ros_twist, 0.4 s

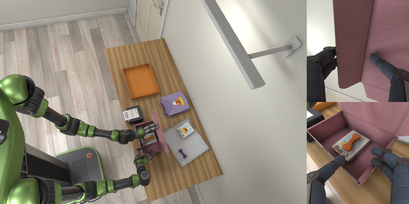R 619 -84 892, 59 60 -55, 72 -69 2, 49, tips 0 -34 145, 12 33 147, -12 33 146. L 717 21 1029, 96 1 28, 28 0 -96, 48, tips 0 32 145, 12 -33 146, -12 -33 147. Base. Camera 413 -317 2368, 23 35 -91, 94 -32 12

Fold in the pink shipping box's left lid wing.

right_twist: {linear: {x: 0.000, y: 0.000, z: 0.000}, angular: {x: 0.00, y: 0.00, z: 0.00}}
right_gripper: {position: 0.050}
right_thumb: {thumb_x: 0.000, thumb_y: 0.000, thumb_z: 0.000}
right_index: {index_x: 0.000, index_y: 0.000, index_z: 0.000}
right_middle: {middle_x: 0.000, middle_y: 0.000, middle_z: 0.000}
left_twist: {linear: {x: -0.014, y: -0.002, z: -0.047}, angular: {x: 0.00, y: -0.42, z: -0.02}}
left_gripper: {position: 0.052}
left_thumb: {thumb_x: 0.000, thumb_y: 0.008, thumb_z: 0.001}
left_index: {index_x: 0.000, index_y: 0.000, index_z: 0.000}
left_middle: {middle_x: 0.000, middle_y: 0.000, middle_z: 0.000}
cmd_vel: {linear: {x: 0.000, y: 0.000}, angular: {z: 0.000}}
